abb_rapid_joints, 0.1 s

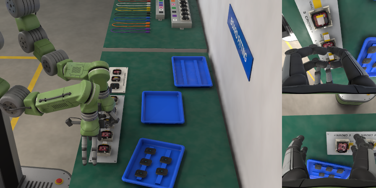R joints 8 -23 74 62 118 147 17, 461 -266 866, 1 -5 -100, -8 100 -5, 126, tips 18 -74 147, 18 74 147, -18 74 147, -18 -74 147. L joints -39 14 46 51 125 138 -25, 488 -120 870, 6 0 -100, 98 -18 6, 0, tips 0 0 147, 18 -11 108, -18 -11 108, -18 12 108. Torso joints 678. Base. Camera 776 -1388 1883, -9 83 -55, 99 11 0
T_ROB_R: MoveAbsJ [8.3,-23.4,74.4,62.1,117.8,147.0,16.6], vmax, fine, tool0;
T_ROB_R: g_MoveTo 126.1;
T_ROB_R: Set_thumb [18.4,-73.9,146.6];
T_ROB_R: Set_index [18.4,73.7,146.7];
T_ROB_R: Set_middle [-18.4,73.7,146.6];
T_ROB_R: Set_ring [-18.4,-73.7,146.7];
T_ROB_L: MoveAbsJ [-38.9,13.6,46.2,51.0,125.5,137.8,-24.7], vmax, fine, tool0;
T_ROB_L: g_MoveTo 0.0;
T_ROB_L: Set_thumb [0.5,-0.2,147.2];
T_ROB_L: Set_index [18.4,-11.4,108.2];
T_ROB_L: Set_middle [-18.4,-11.2,108.2];
T_ROB_L: Set_ring [-18.4,11.5,108.1];
Set_torso [677.6];
Set_base [0.0,0.0,0.0];

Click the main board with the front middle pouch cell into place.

T_ROB_R: MoveAbsJ [9.2,-23.1,74.3,61.9,117.7,146.6,15.8], vmax, fine, tool0;
T_ROB_R: Set_thumb [18.4,-73.8,146.7];
T_ROB_R: Set_index [18.4,73.6,146.7];
T_ROB_R: Set_middle [-18.4,73.0,146.7];
T_ROB_R: Set_ring [-18.4,-73.6,146.7];
T_ROB_L: MoveAbsJ [-39.6,15.0,42.7,51.5,128.0,134.4,-21.4], vmax, fine, tool0;
T_ROB_L: Set_thumb [0.5,-0.4,147.2];
T_ROB_L: Set_index [18.4,-11.5,108.4];
T_ROB_L: Set_middle [-18.4,-11.1,107.9];
T_ROB_L: Set_ring [-18.4,11.6,108.1];
